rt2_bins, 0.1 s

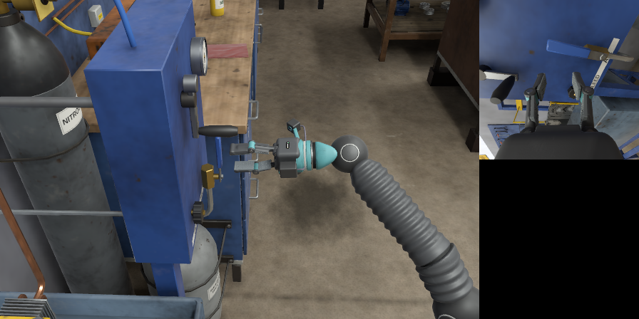R 591 -23 1137, 93 34 -11, -2 -25 -97, 48. Camera 242 635 1711, 37 -70 -61, -89 -45 -3

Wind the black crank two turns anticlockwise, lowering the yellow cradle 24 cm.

0 127 132 128 161 143 123 112
